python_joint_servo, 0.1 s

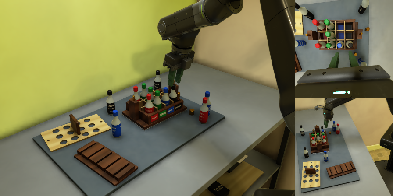R joints 53 44 70 3 54 -12, 383 -527 168, 15 -14 -98, -67 -74 0, 30. Torso joints 507. Base. Camera 396 431 621, 8 -87 -48, -100 -8 -2
arm.servo_j([0.929, 0.762, 1.228, 0.044, 0.945, -0.215])
arm.gripper.move(0.030)
torso.move(0.507)
base.move(0.000, 0.000, 0.000)

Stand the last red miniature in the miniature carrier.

arm.servo_j([0.979, 0.735, 1.297, 0.024, 1.010, -0.256])
